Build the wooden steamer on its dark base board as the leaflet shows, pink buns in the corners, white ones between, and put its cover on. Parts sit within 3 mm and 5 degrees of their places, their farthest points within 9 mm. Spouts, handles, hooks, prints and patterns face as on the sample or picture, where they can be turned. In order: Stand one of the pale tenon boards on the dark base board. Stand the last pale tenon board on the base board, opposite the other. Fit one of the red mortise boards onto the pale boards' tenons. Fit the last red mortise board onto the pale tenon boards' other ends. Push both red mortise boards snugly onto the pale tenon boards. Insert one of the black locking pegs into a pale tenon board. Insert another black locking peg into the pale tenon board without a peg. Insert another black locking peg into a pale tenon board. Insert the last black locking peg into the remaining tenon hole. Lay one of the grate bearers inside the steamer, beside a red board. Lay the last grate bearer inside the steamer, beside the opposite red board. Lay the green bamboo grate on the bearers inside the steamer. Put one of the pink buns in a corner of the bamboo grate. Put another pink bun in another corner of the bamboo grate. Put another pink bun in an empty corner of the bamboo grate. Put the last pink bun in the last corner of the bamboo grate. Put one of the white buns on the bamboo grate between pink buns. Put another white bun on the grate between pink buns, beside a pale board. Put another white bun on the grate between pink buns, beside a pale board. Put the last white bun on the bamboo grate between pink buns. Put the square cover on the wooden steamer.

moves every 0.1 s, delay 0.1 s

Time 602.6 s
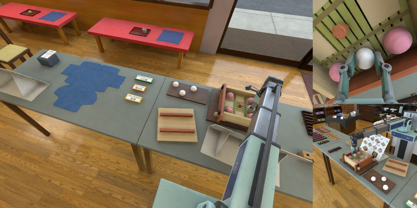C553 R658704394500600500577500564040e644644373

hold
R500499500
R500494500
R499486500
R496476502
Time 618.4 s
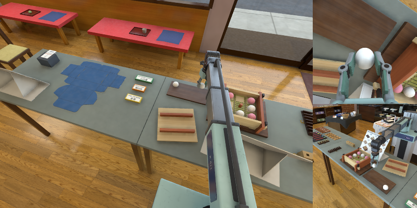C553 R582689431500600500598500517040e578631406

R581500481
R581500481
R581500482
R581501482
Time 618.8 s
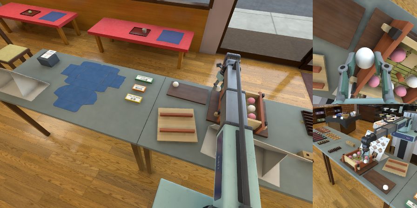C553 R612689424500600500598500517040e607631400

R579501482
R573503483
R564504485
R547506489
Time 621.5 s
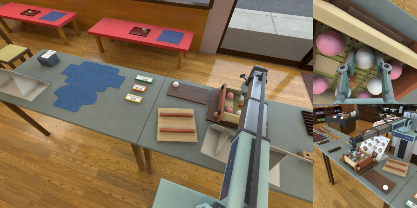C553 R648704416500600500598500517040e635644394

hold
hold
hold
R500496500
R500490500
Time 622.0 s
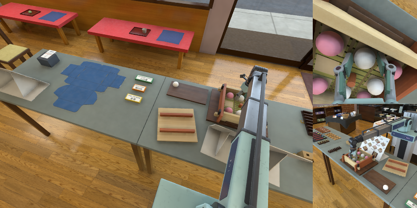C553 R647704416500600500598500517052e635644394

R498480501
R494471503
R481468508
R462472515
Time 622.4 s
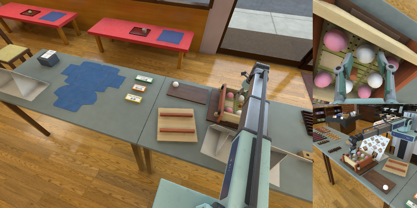C553 R646698416500600500598500517052e635640394

R444480523500499500500
R431488528500497500500
R424494531500494500500
R421497532500491500500
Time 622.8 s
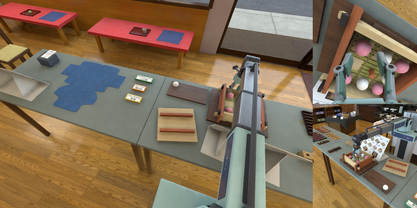C553 R629691424500600500598500519052e622633399

R420499533500488500500
R421500533500487500500
R421500533500486501508
R421500533500486501500
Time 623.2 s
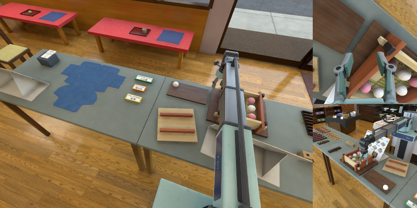C553 R603691434501600500595499531052e599632409

R420500533500486501500
R420500533500486500500
R420500532500486500500
R420500532500486500500
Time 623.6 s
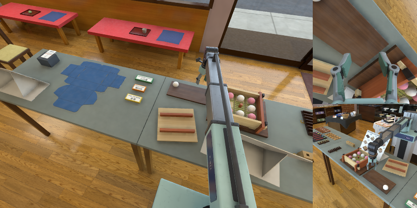C553 R577691445501600500589500546060e577632419

R421504532500486501500
R422510532500487501500
R430521529500489501500
R442532524501492500500
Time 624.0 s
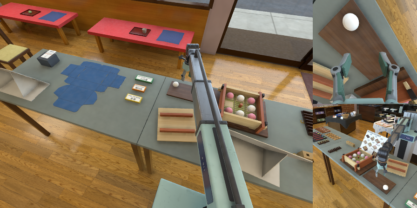C553 R552692455500600500581500559060e554633429

R459536517501495500500
R476533510
R489523505
R496513501500499501500
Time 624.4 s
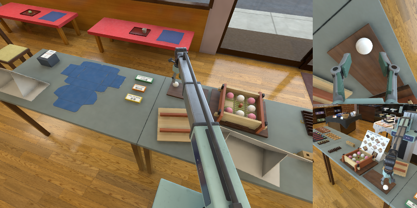C553 R539703461501600500577499564060e540643436

hold
hold
R501500500500500500500
hold
hold
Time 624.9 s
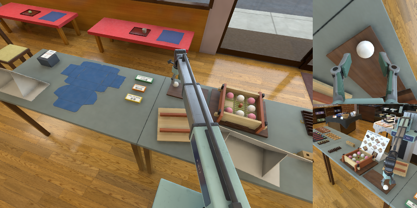C553 R538705461500600500577500564060e539646436

R500505500
R501511501
R501520501
R501526501
R500525500
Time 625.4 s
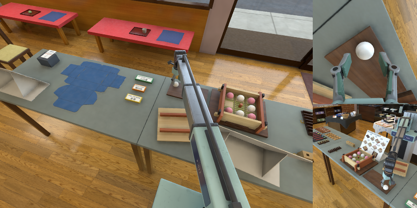C553 R538708461500600500577500564060e539648436

R500521500
hold
R500505500
hold
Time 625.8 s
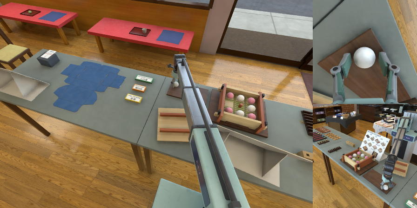C553 R539715461500600500577500564060e539654436

R500501500500500500479
hold
hold
hold
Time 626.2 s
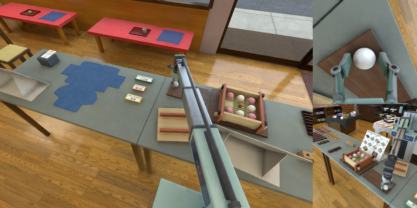C553 R539716461500600500577500564054e539655436

hold
hold
hold
hold
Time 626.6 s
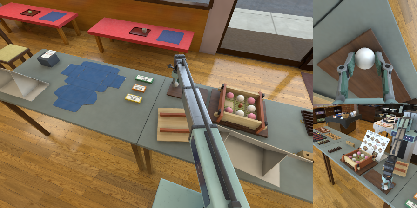C553 R539715461500600500577500564042e540655437

R500500500500500500496
hold
hold
hold
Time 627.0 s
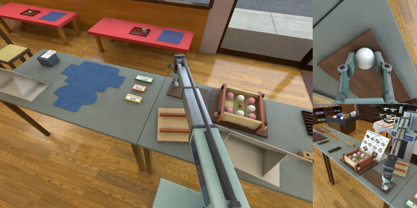C553 R539715461500600500577500564040e539655436

hold
R501495499
R504490497
R515484490
R528481482
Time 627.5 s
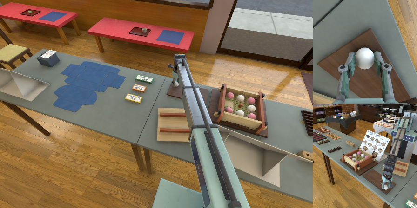C553 R539714461500600500577500564039e540654436

R544479471
R557478463
R566478457
R570478455
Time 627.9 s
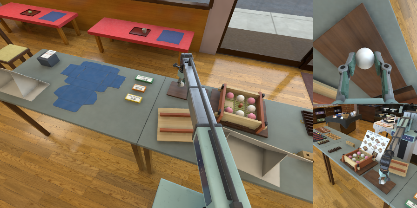C553 R551708453500600500577500564039e550648428

R570477455
R571477455
R571477454
R571478454
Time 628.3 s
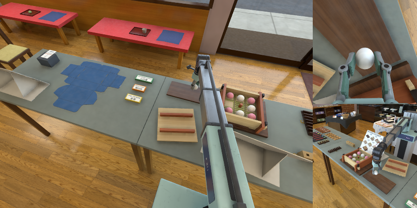C553 R573701439500600501577500564039e570641414

R571478454
R570478455
R571480454
R570482454
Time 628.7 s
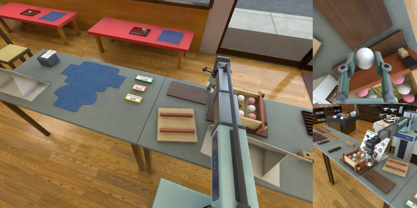C553 R596693424500600501577500564039e590635400

R566488457
R559494462
R543504472
R527510483
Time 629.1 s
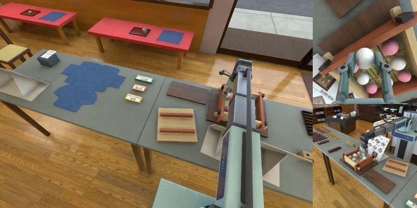C553 R618689410500600501577500564039e609631387

R512510492
R505506497
hold
hold
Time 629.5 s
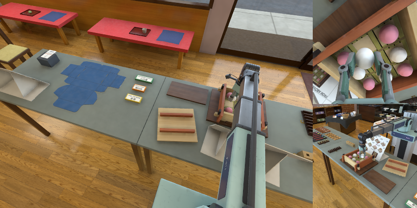C553 R625692405500600500577500564039e615633382

hold
R500506500
R500513500
R500524500
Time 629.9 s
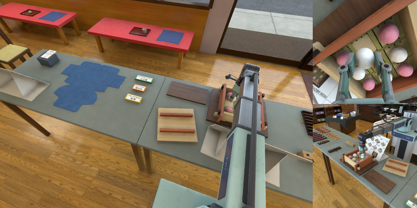C553 R625692405500600500577500564039e615633383

R500532500
R500530500
R500523500
R500513500
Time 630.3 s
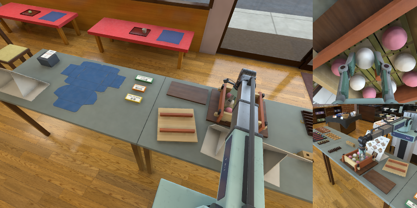C553 R625702405500600500577500564039e615641383

R500506500
hold
hold
hold
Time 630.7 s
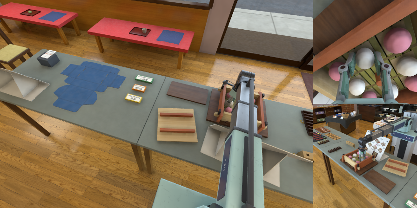C553 R625704405500600500577500564039e615644383

R500500500500500500512
hold
hold
hold
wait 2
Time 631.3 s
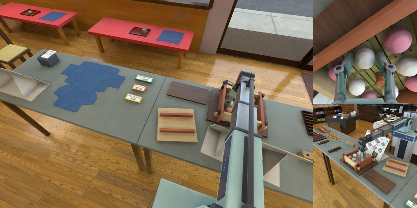C553 R625704405500600500577500564051e615644383

R500499500
R500493500
R500485500
R499473500
R495464499
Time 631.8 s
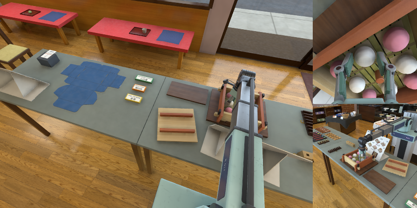C553 R625701405500600500577500564051e615642383

R480466496500498500500
R462474492500495500500
R442487488500489500500
R428497485500483500500
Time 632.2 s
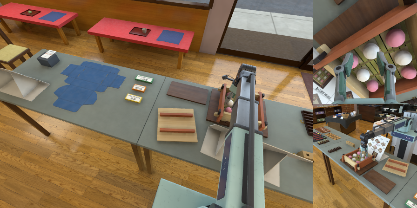C553 R618691404500600500575500566051e610633381

R419505484500478500500
R416510483500475500487
R415513483500473500500
R415513483500472501500
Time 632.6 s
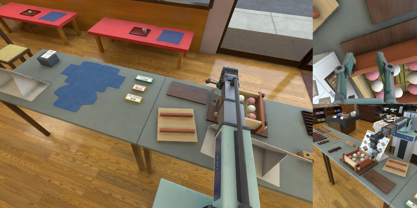C553 R592692399501600500557499582042e588633376

R415513483500472501500
R415513483500473501500
R415514483500473500500
R416514483500474500500
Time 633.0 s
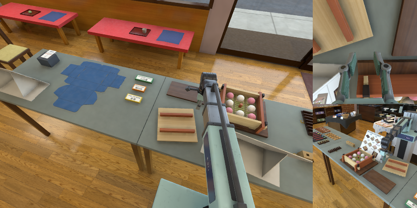C553 R565697394500600501529499596038e565637369

R422515484500479500500
R431515486500485501500
R449515489
R466513493499496501500
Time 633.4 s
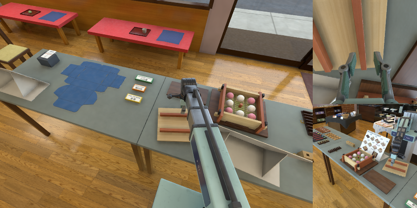C553 R540702389501600501506499600038e543641364

R483509497
R493505499
hold
hold
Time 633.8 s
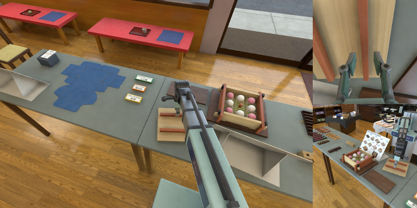C553 R534705387500600500504500600038e536644363

hold
R500505501
R499511501
R499520501
R499526501
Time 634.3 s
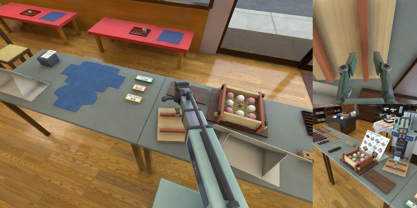C553 R534706387500600500504500600038e536645363

R500524500
R500519500
R500511500
hold
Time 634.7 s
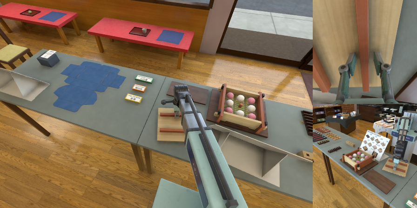C553 R533714387500600500504500600038e536651363

hold
hold
R500500500500500500462
hold
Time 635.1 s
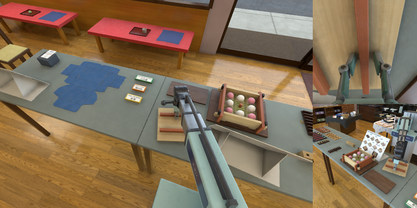C553 R533715388500600500504500600038e536652363

hold
hold
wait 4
R500494500
R500485500
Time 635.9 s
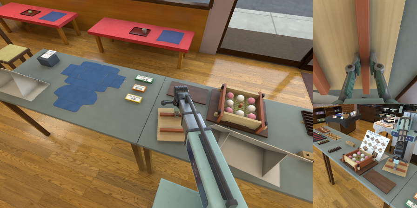C553 R533715388500600500504500600018e536652363

R501469501
R504453503500501500500
R509439511
R516434520500503500500
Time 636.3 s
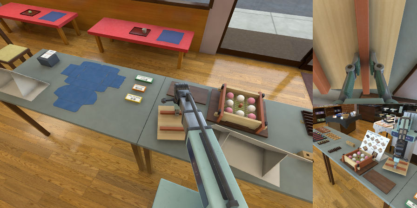C553 R534707388500600500504500600018e536646363

R526443532499504500500
R535457542499505500500
R545475550499506500500
R554487553499506500500
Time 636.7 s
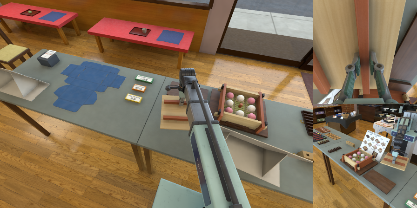C553 R541688396500600500508500600018e542630372

R563494549499507500500
R570497542499507500500
R576497531499507500500
R580497522500507500500
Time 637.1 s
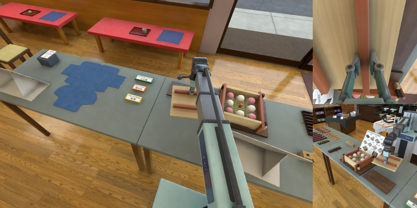C553 R560685413500600499515501599018e558628388

R582497513500507500500
R583497506499507500500
R583497500499506500500
R583497496499507500500
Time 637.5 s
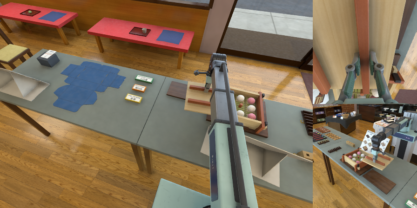C553 R586685418499600500523501597018e581627394

R583498493499507499500
R583498492499507499500
R583498492499506500500
R582497492499505500500
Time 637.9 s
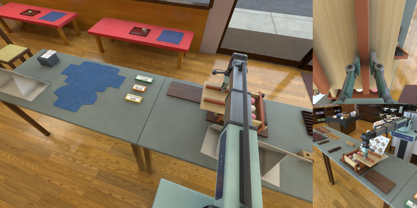C553 R613684417499600499530501595018e605627394

R576498492
R567499493499502500500
R550500495
R534501496
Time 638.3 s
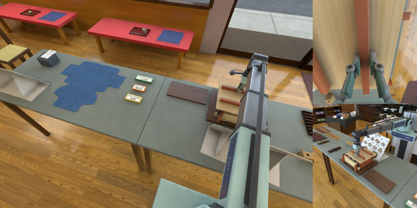C553 R638684414499600499534502594018e627627393

R518501498
R508500499
hold
hold
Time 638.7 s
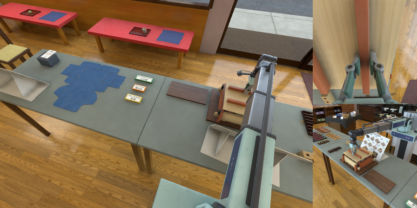C553 R647685414499600499534502594018e635627393

R500499499499501500500
hold
hold
hold
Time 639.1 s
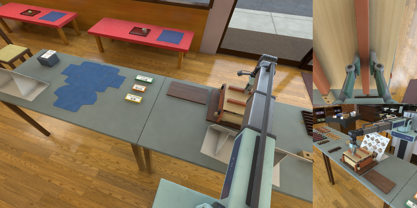C553 R647685413499600498535502594018e635627393

R499501500
R499505500
R499509500500499500500
R500513499
R500513499
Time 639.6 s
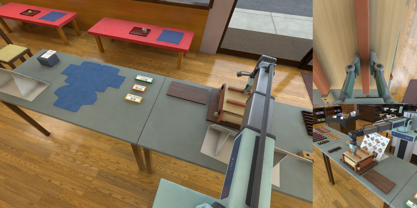C553 R647687414499600499535502594018e635629393

R500511499
R500509500
R500506500
R500504500
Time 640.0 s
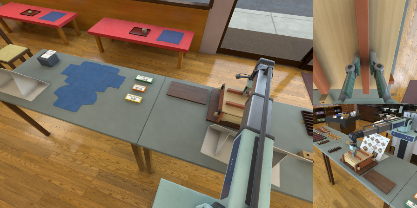C553 R647691413499600499534501594018e635632392

hold
hold
hold
R500500500501500500514
hold
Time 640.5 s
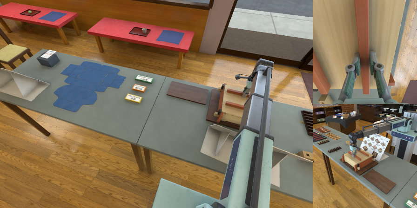C553 R647692413499600498534502594018e635633392

hold
hold
R500499500
R500495500
R500488500
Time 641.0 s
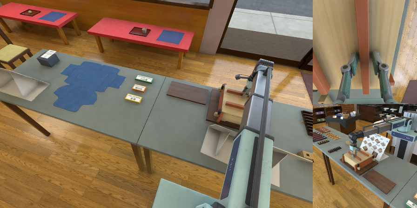C553 R647692413499600499534501594032e635633392

R500476500
R500463500
R500449500
R500440500
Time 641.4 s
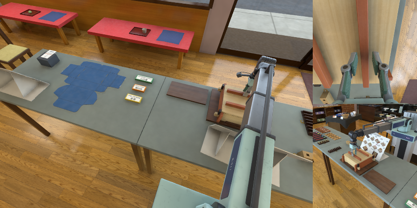C553 R647685413499600499534501594032e635628392

R500440500
R500446500499500500538
R500459500
R500472500
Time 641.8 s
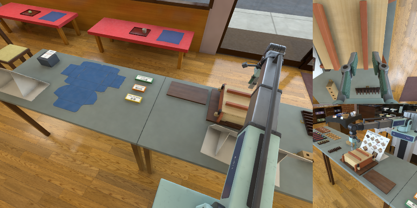C553 R647666413499600499534501594032e635611392

R500484500
hold
hold
hold
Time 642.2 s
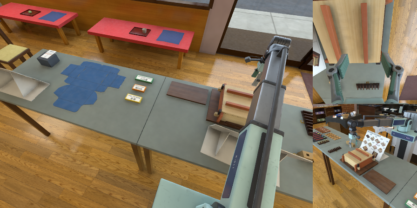C553 R647659413499600499534502594070e635605393

hold
hold
hold
hold
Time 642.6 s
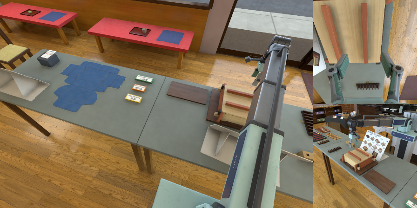C553 R647659413499600498534502594070e635605393

hold
hold
hold
hold
